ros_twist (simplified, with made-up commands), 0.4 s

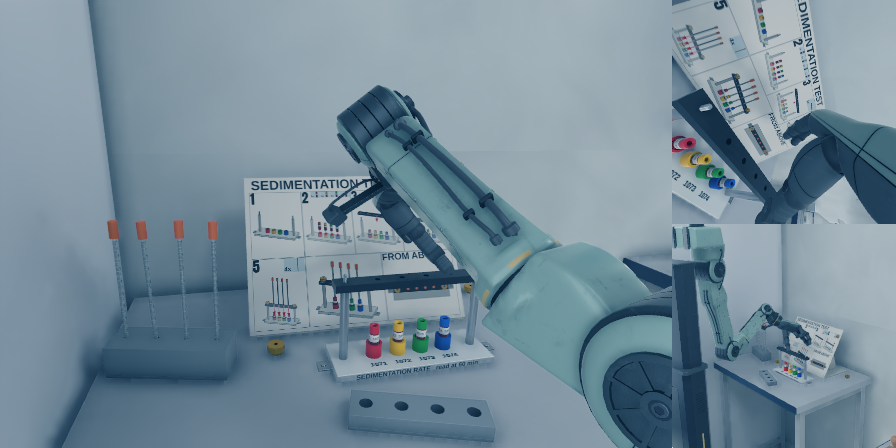R 582 -96 179, -11 -60 -79, 97 -24 5, 115, tips 19 -13 147, 31 125 149, 8 125 150, -13 48 79. Base. Camera 57 292 394, 88 -39 -27, -40 -92 2

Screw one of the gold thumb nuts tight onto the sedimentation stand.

twist: {linear: {x: 0.016, y: -0.041, z: -0.001}, angular: {x: 0.08, y: -0.02, z: 0.02}}
gripper: {position: 0.091}
thumb: {thumb_x: 0.000, thumb_y: 0.033, thumb_z: 0.003}
index: {index_x: -0.001, index_y: -0.043, index_z: 0.003}
middle: {middle_x: -0.001, middle_y: -0.044, middle_z: 0.000}
ring: {ring_x: 0.000, ring_y: 0.000, ring_z: 0.000}
cmd_vel: {linear: {x: 0.000, y: 0.000}, angular: {z: 0.000}}
